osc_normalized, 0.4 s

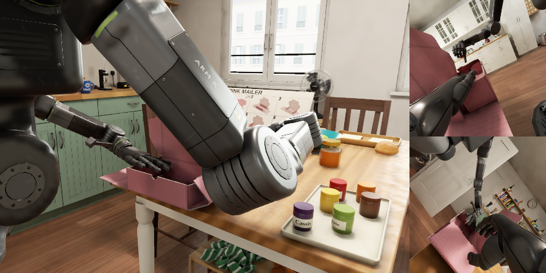R 426 -155 119, 13 58 -81, -27 80 53, 48, tips 15 15 124, 21 78 126, 4 79 125, -12 79 122, -27 81 109. L 386 113 2, -16 -48 -87, -12 88 -46, 26, tips 50 -106 74, 27 -140 101, 4 -154 101, -17 -145 98, -41 -128 78. Base. Camera -186 -553 353, 78 58 -22, 60 -80 1

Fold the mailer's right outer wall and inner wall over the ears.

[-0.064, -0.032, -0.077, 0.069, 0.000, 0.001, -0.01, 0.000, 0.000, 0.000, 0.000, 0.000, 0.000, 0.000, 0.000, 0.000, 0.000, 0.000, 0.000, 0.000, 0.000, 0.000, 0.000, 0.000, 0.000, 0.000, 0.000, 0.000, 0.45, 0.002, -0.004, -0.004, 0.000, 0.000, 0.000, 0.000, 0.000, 0.000, 0.000, 0.000, 0.000, 0.003, -0.002, 0.002, 0.000, 0.000, 0.000]
